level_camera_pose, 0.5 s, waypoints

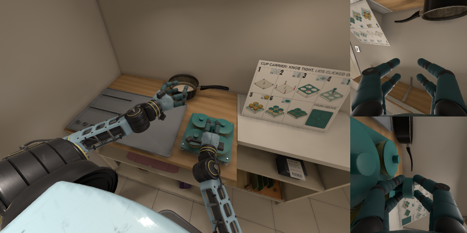R 162 476 365, 28 14 95, 4 -99 14, 15, tips 19 -14 131, 19 17 132, -19 18 131, -19 -15 131. L 22 347 453, 66 0 75, -75 0 66, 34, tips 19 25 131, 19 -25 131, -19 -25 131, -19 25 131. Base. Head 32 49. Camera 1010, 0 75 66, 100 0 0
R540619341528514595504401514015t500500500i500500500m500500500r500500500 L505587363566500575425500566034t500500500i500500500m500500500r500500500 B500500500 E500500

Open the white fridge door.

R540619341528514595504401513000t500526485i500458472m500459474r500537475 Li500499500m500499500r500499500
